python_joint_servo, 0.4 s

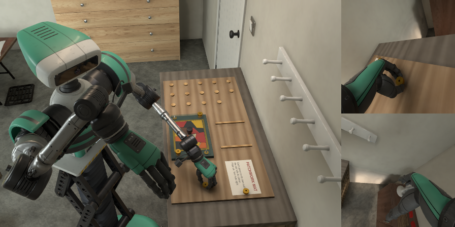R joints 120 43 -66 65 -103 106 -161, 508 -305 691, 0 0 -100, 100 0 0, 96, tips 15 -12 123, 21 106 124, 4 106 125, -13 107 122, -28 104 102. L joints 9 38 -33 99 21 -52 27, 460 202 30, 0 1 -100, -98 19 0, 19, tips 15 -29 124, 24 -63 125, 6 -64 125, -10 -40 60, -21 -40 55. Torso joints 441. Base. Camera 797 -716 1319, -36 66 -66, 89 45 -4
right.servo_j([2.101, 0.744, -1.147, 1.136, -1.803, 1.845, -2.802])
right.gripper.move(0.096)
right.move_thumb(0.015, -0.012, 0.123)
right.move_index(0.021, 0.106, 0.124)
right.move_middle(0.004, 0.106, 0.125)
right.move_ring(-0.013, 0.107, 0.122)
right.move_little(-0.028, 0.104, 0.102)
left.servo_j([0.162, 0.664, -0.578, 1.725, 0.361, -0.905, 0.466])
left.gripper.move(0.019)
left.move_thumb(0.015, -0.029, 0.124)
left.move_index(0.024, -0.063, 0.125)
left.move_middle(0.006, -0.064, 0.125)
left.move_ring(-0.010, -0.040, 0.060)
left.move_little(-0.021, -0.040, 0.055)
torso.move(0.441)
base.move(0.000, 0.000, 0.000)

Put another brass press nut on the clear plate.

right.servo_j([2.101, 0.745, -1.147, 1.137, -1.802, 1.845, -2.801])
left.servo_j([0.162, 0.676, -0.570, 1.756, 0.370, -0.930, 0.470])
left.gripper.move(0.005)
left.move_thumb(0.016, -0.042, 0.120)
left.move_index(0.023, -0.056, 0.123)
left.move_middle(0.006, -0.057, 0.122)
left.move_ring(-0.010, -0.041, 0.057)
left.move_little(-0.021, -0.041, 0.053)
